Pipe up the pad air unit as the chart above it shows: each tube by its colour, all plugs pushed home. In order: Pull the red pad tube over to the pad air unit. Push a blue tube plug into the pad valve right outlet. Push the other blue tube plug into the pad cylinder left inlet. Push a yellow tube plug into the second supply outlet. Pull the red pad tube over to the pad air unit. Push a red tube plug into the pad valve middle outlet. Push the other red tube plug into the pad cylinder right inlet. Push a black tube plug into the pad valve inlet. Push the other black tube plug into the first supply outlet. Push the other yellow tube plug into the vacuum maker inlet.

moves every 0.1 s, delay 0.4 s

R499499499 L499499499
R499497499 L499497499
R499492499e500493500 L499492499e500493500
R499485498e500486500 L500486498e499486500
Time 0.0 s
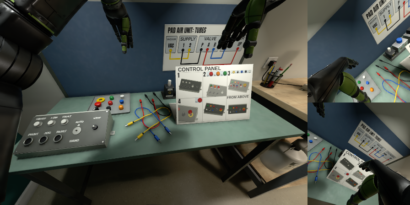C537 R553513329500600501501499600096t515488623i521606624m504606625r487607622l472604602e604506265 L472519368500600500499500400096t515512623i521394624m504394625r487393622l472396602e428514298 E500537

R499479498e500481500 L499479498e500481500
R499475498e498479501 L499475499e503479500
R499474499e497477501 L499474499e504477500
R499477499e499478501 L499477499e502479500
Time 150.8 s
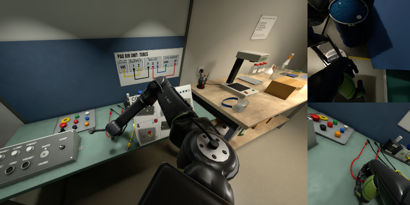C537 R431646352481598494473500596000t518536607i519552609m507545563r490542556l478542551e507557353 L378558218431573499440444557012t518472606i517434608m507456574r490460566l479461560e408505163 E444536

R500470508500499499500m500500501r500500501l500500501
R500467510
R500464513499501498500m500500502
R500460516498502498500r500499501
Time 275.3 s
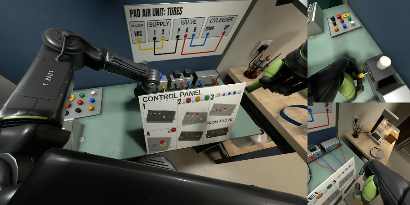C556 R570557301476597505589520542014t517527606i517568607m506543574r490540566l479539560e621514244 L484628356525586544593466514003t518466606i518443607m507454562r490457555l477458551e435541323 E510555

hold
hold
hold
hold
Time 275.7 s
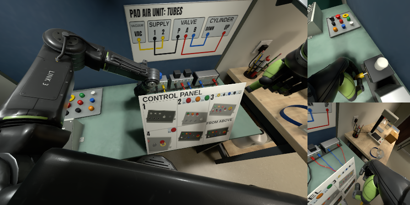C556 R570557301476597505589520542014t517527606i517568607m506543574r490540566l479539560e621514244 L484628358525586543593466514003t518466606i518443607m507454562r490457555l477458551e435541323 E510555

L499499501500498499500t501489494i502510494m500500501r500500501l501500500
L499498503499497499500t501486493i502512493
L499498504t502484492i503514492
L499498506t502483490i502517489
L499497506498502500500t502482489i499520486
L498498505496503500500t504481489i503520486
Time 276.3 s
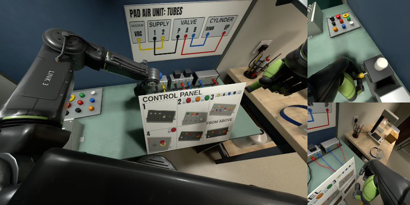C556 R570557301476597505589520542014t517527606i517568607m506543574r490540566l479539560e621514244 L484628358525586544593465515003t518466606i518443607m507454562r490457555l478458551e435541323 E510555

L499498505498499499500
L500498506500494500500
L499500507504495501500
L498501508508499501500
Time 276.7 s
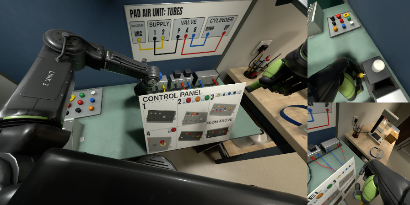C556 R570557301476597505589520542014t517527606i517568607m506543574r490540566l479539560e621514244 L484628360525587542592466517001t517464605i519442608m507454563r490457556l478458551e435541323 E510555

L497500508506504501500
L496499508502507500500
L496498509499503499500
L498497508497498499500
